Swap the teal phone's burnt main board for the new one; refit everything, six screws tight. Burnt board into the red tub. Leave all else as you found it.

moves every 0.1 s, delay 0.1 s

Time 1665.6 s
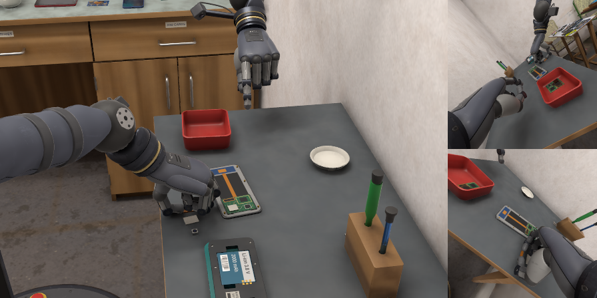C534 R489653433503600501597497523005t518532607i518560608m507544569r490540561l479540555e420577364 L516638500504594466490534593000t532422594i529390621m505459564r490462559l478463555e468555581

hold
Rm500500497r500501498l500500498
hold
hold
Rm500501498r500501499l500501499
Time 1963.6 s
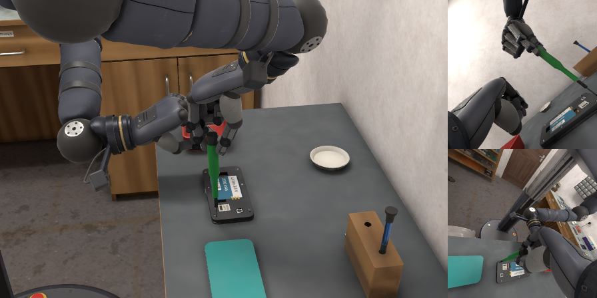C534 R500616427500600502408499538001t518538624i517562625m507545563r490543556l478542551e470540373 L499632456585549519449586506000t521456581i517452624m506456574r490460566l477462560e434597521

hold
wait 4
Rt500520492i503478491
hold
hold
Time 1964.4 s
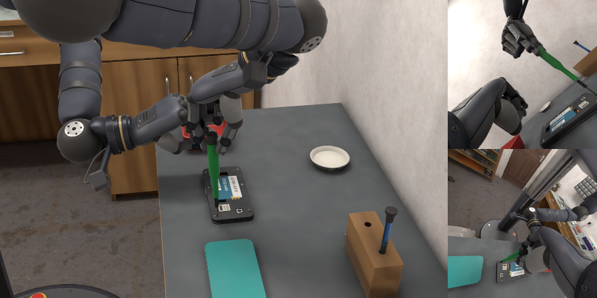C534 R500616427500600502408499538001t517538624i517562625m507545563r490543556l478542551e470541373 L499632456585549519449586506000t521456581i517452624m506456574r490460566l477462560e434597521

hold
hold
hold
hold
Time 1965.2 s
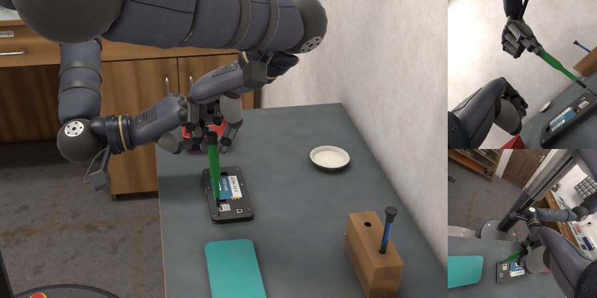C534 R500616427500600502408499538000t515538624i518562625m507545563r490543556l478542551e470541373 L499632456585549519449586506000t521456581i517452624m506456574r490460566l477462560e434597521

hold
hold
Rt505520492
hold
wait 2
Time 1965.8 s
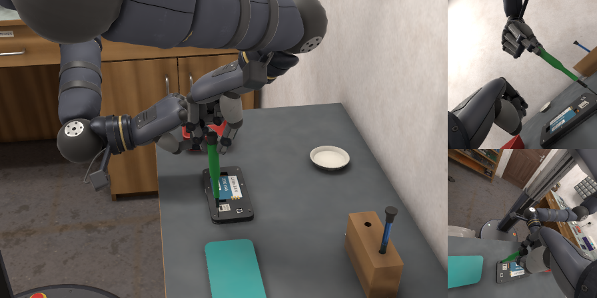C534 R500616427500600502408499538001t516538624i518562625m507545563r490543556l478542551e470541373 L499632456585549519449586506000t521456581i517452624m506456574r490460566l477462560e434597521

hold
hold
hold
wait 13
Rt505520492
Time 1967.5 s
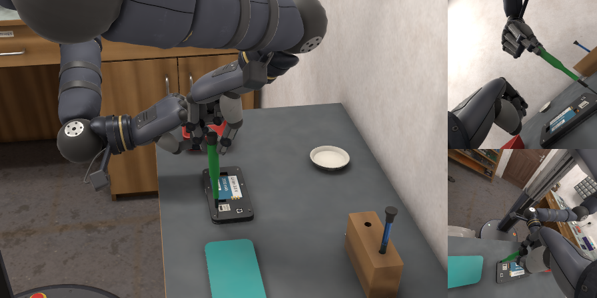C534 R500616427500600502408499538001t517538624i518562625m507545563r490543556l478542551e470541373 L499632456585549519449586506000t521456581i517452624m506456574r490460566l477462560e434597521

hold
hold
R501500501503500503500
R502500501506500505500
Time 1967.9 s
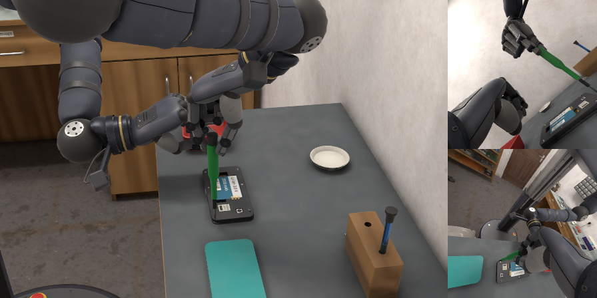C534 R500616427499600502408499538001t520537624i518562625m507545563r490543556l478542551e470541373 L499632456585549519449586506000t521456581i517452624m506456574r490460566l477462560e434597521

R502500500505500504500
hold
Rt501520492
R499500501
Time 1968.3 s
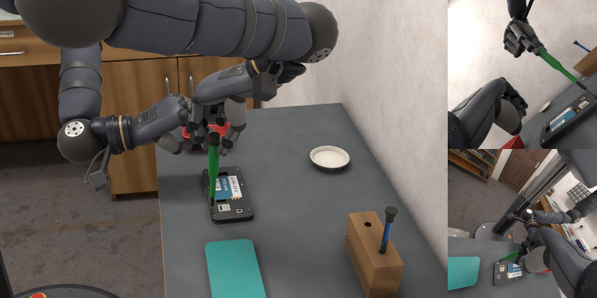C534 R500616427495600508408492538001t520537624i518562625m507545563r490543556l478542551e470542374 L499632456585549519449586506000t521456581i517452624m506456574r490460566l477462560e434597521

hold
hold
hold
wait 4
R500500500t500520492
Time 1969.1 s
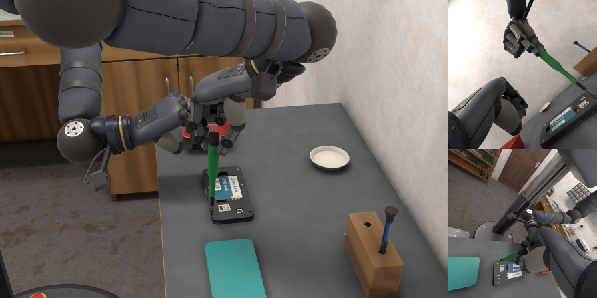C534 R500616428495600508408492538001t519537624i518562625m507545563r490543556l478542551e470542374 L499632456585549519449586506000t521456581i517452624m506456574r490460566l477462560e434597521

hold
hold
hold
hold
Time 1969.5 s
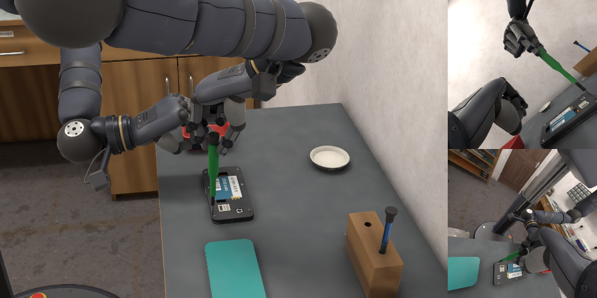C534 R500616428495600508408492538001t519537624i518562625m507545563r490543556l478542551e470542374 L499632456585549519449586506000t521456581i517452624m506456574r490460566l477462560e434597521

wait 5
R499499501500500498500
R499499501500500497500
Re500495497
hold
R500500500
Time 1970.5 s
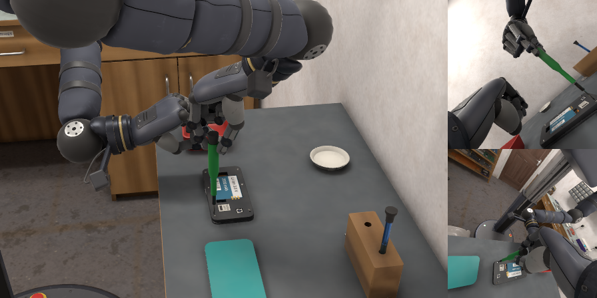C534 R500616428498600507408495538001t519537624i518562625m507545563r490543556l478542551e470541373 L499632456585549519449586506000t521456581i517452624m506456574r490460566l477462560e434597521

hold
hold
hold
R500501500
hold
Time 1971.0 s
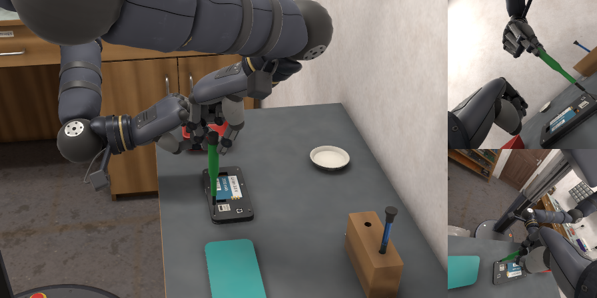C534 R500616428497600508408495538001t519537624i518562625m507545563r490543556l478542551e470541373 L499632456585549519449586506000t521456581i517452624m506456574r490460566l477462560e434597521

R501501501
hold
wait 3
R499499500
hold
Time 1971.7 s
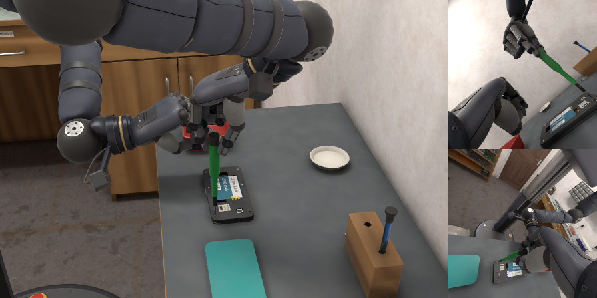C534 R500617428497600508408495538001t519537624i518562625m507545563r490543556l478542551e470541374 L499632456585549519449586506000t521456581i517452624m506456574r490460566l477462560e434597521

hold
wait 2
Rt500519493
hold
hold
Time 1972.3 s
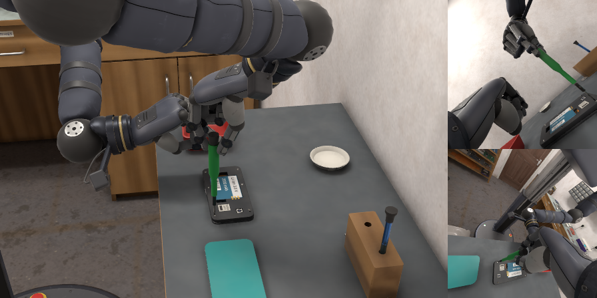C534 R500617428497600508408495538001t518537624i518562625m507545563r490543556l478542551e470541373 L499632456585549519449586506000t521456581i517452624m506456574r490460566l477462560e434597521

hold
Rt502521492
hold
R501500500
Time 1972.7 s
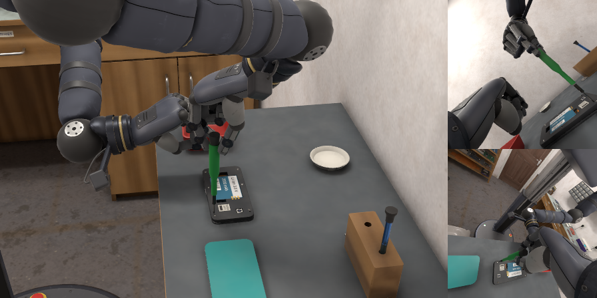C534 R500617428497600508408495538001t517537624i518561625m507545563r490543556l478542551e470541373 L499632456585549519449586506000t521456581i517452624m506456574r490460566l477462560e434597521

hold
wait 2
R499499500
hold
R500499500
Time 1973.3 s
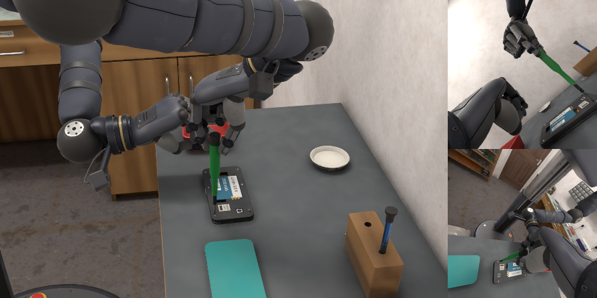C534 R500617428497600508408495538001t517537624i518561625m507545563r490543556l478542551e470541374 L499632456585549519449586506000t521456581i517452624m506456574r490460566l477462560e434597521

hold
hold
R499499500500500498500
R499499500499500498500
hold
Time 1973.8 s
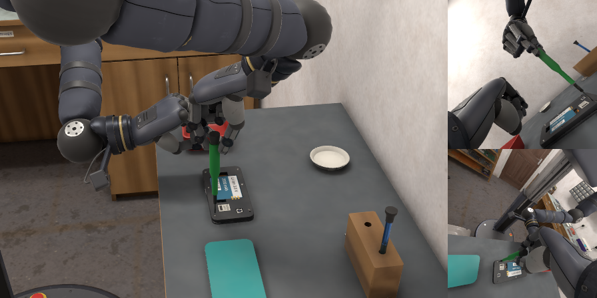C534 R500616428499600507408496538001t517537624i518561625m507545563r490543556l478542551e469541373 L499632456585549519449586506000t521456581i517452624m506456574r490460566l477462560e434597521

R499501500499500499500
hold
R500500500500500500500
hold
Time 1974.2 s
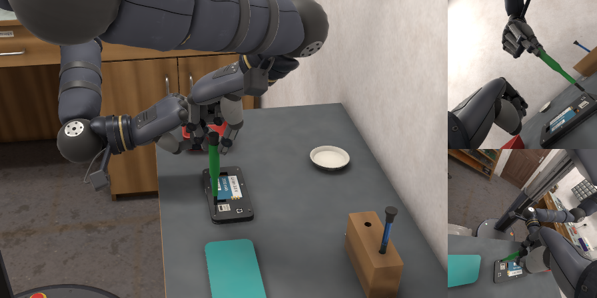C534 R500616428500600506408497538001t517537624i518561625m507545563r490543556l478542551e469541373 L499632456585549519449586506000t521456581i517452624m506456574r490460566l477462560e434597521

hold
Rt503521492
R499500500
hold
R499501500
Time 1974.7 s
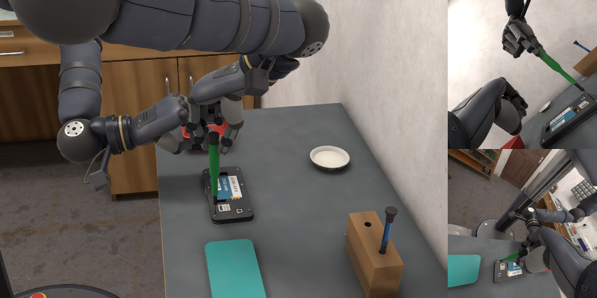C534 R500616428500600506408497538001t517537624i518561625m507545563r490543556l478542551e469541373 L499632456585549519449586506000t521456581i517452624m506456574r490460566l477462560e434597521

hold
hold
hold
R500501500
R500502500
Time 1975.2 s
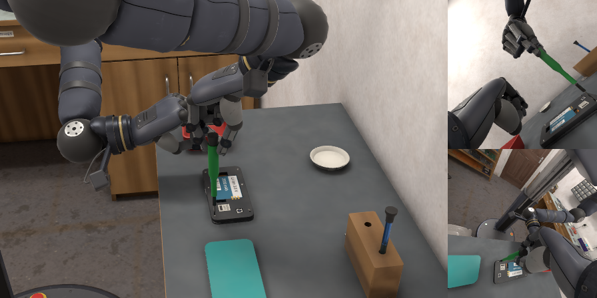C534 R500617428500600506408497538001t517537624i518561625m507545563r490543556l478542551e469541373 L499632456585549519449586506000t521456581i517452624m506456574r490460566l477462560e434597521

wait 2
R500502500
hold
R501503500
R501503500500499500500t504521492
R500503500500495500500
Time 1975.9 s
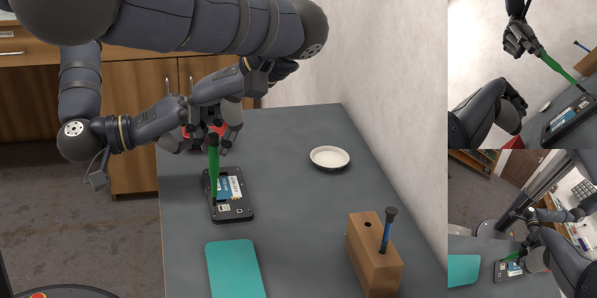C534 R500617428500600507407497537001t517537624i518561625m507545563r490543556l478542551e469541373 L499632456585549519449586506000t521456581i517452624m506456574r490460566l477462560e434597521

R500503500500490500500
R500503500500487500500
R500503501500488500500
R500503500499492500500
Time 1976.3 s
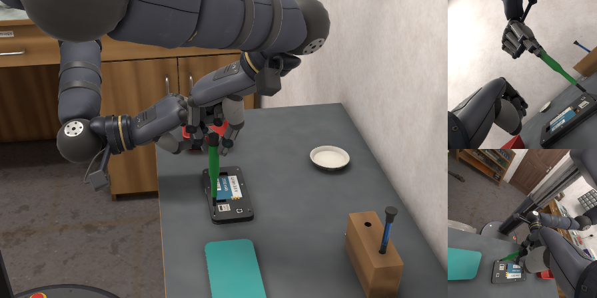C534 R500617428499600507403497524001t519537624i518561625m507545563r490543556l478542551e471541375 L499632456585549519449586506000t521456581i517452624m506456574r490460566l477462560e434597521

hold
hold
R499503499500495500500
R499503500500489500500
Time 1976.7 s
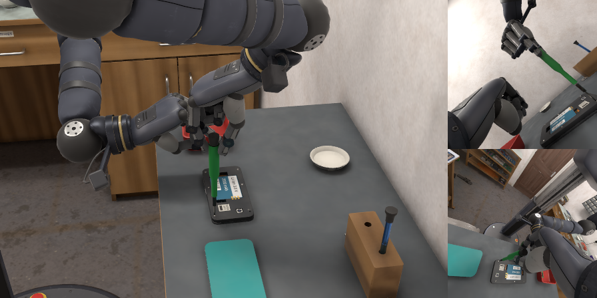C534 R500617428499600506402498519001t519537624i518561625m507545563r490543556l478542551e472541377 L499632456585549519449586506000t521456581i517452624m506456574r490460566l477462560e434597521

R500503501500487500500t500520492
R500503501500488501500e506496509
R500503500500492500500
R500503499500497500500
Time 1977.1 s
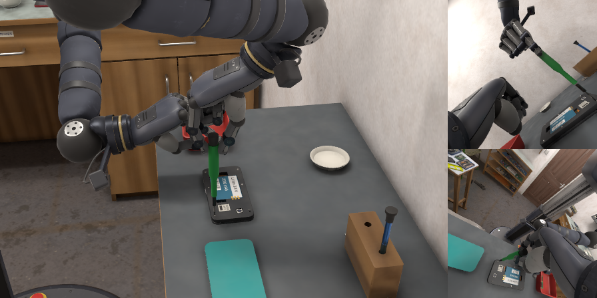C534 R500617428498600506400498501001t519537624i518561625m507545563r490543556l478542551e474540380 L499632456585549519449586506000t521456581i517452624m506456574r490460566l477462560e434597521

hold
hold
R500503500500495500500
R500503500500489500500
